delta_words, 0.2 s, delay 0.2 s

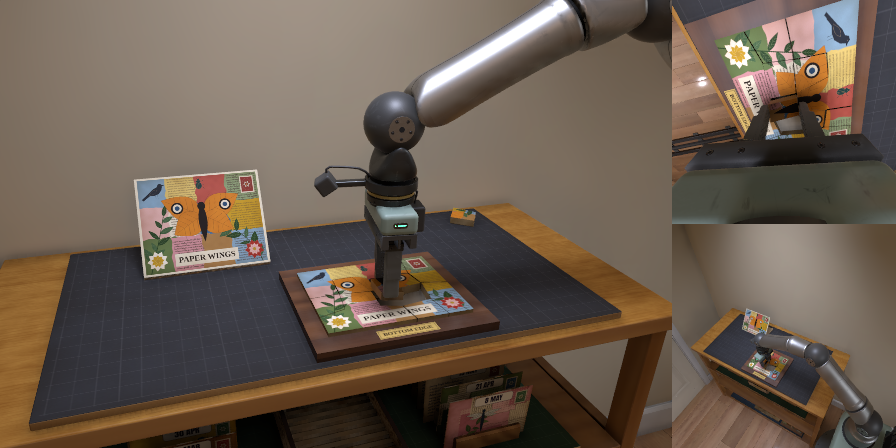R 76 387 701, 0 100 0, -15 0 99, 43. Base. Camera 449, 1 40 92, 100 -1 0

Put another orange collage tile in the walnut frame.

R right 1 down 6 away 1 close 2
